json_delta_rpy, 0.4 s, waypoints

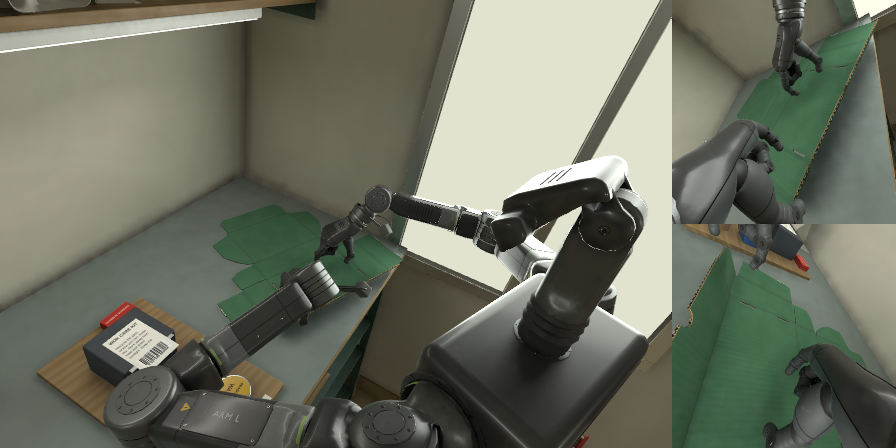R 556 -146 879, 0 0 -100, 34 94 0, 45, tips 15 6 121, 15 89 122, 7 44 74, -10 41 66, -22 39 60. L 429 48 928, 10 1 -99, -87 49 -8, 45, tips 15 -6 121, 15 -89 123, 6 -44 75, -10 -40 66, -21 -39 60. Base. Camera -60 447 1621, 59 -56 -58, -60 -79 14

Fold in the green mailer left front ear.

{"right": {"position": {"x": -0.2, "y": -0.6, "z": -26.4}, "rotation": {"roll": 0.0, "pitch": -0.1, "yaw": -0.1}, "thumb": {"thumb_x": -0.1, "thumb_y": -0.6, "thumb_z": 0.3}, "index": {"index_x": 0.1, "index_y": -0.2, "index_z": 0.2}, "middle": {"middle_x": 0.0, "middle_y": 0.0, "middle_z": 0.1}, "ring": {"ring_x": 0.0, "ring_y": 0.0, "ring_z": 0.1}, "little": {"little_x": 0.1, "little_y": 0.0, "little_z": 0.1}}, "left": {"position": {"x": 16.6, "y": 0.8, "z": -37.8}, "rotation": {"roll": -0.1, "pitch": -0.1, "yaw": 0.0}, "thumb": {"thumb_x": 0.1, "thumb_y": 0.0, "thumb_z": 0.0}, "index": {"index_x": 0.0, "index_y": 0.2, "index_z": 0.0}, "middle": {"middle_x": 0.0, "middle_y": 0.0, "middle_z": 0.6}, "ring": {"ring_x": -0.1, "ring_y": -0.2, "ring_z": 0.5}, "little": {"little_x": 0.3, "little_y": 0.3, "little_z": 0.7}}, "base": {"forward": -0.1, "left": 0.0, "turn_left": 0.0}}
